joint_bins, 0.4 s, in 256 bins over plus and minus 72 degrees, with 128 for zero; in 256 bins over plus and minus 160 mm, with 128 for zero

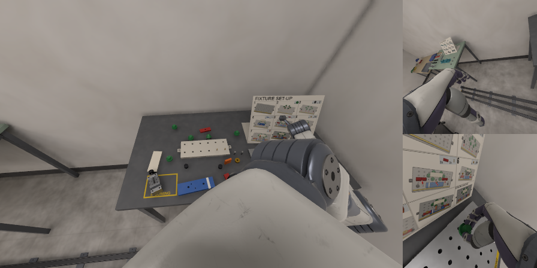R joints -46 27 59 97 15 -77 74, 52 -736 90, -1 -1 -100, -41 -91 2, 17, tips 16 29 124, 23 61 125, 6 61 124, -10 43 56, -22 42 51. L joints -33 71 82 117 89 -103 9, 332 511 484, 0 0 -100, -100 0 0, 96, tips 15 12 123, 21 -106 124, 4 -106 125, -13 -107 122, -28 -104 102. Torso joints 874. Base. Head -45 50. Camera 104 -55 721, 45 -45 -77, -71 -71 0

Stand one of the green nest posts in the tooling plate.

132 129 125 119 125 134 129 7 128 128 128 128 128 128 128 128 128 128 128 128 128 128 128 128 128 128 128 128 128 128 255 128 128 128 128 128 128 128 128 128 128 128 128 128 128 128 128 128 128 128 128 128
